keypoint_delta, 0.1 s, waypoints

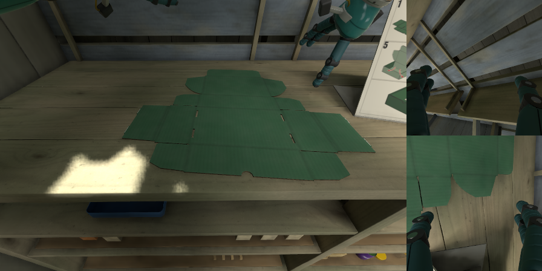R 299 148 473, -16 89 42, 6 -42 91, 126, tips 0 -75 146, 12 74 147, -12 74 147. L -121 -26 520, 44 -2 90, -73 -59 35, 126, tips 0 75 145, 12 -74 147, -12 -74 147. Base. Head 0 42. Camera 1041, 0 67 74, 100 0 0

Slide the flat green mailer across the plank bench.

R500501500t500500500i500500500m500500500 L488535516422659496489494516t500500500 B500499500 E503496
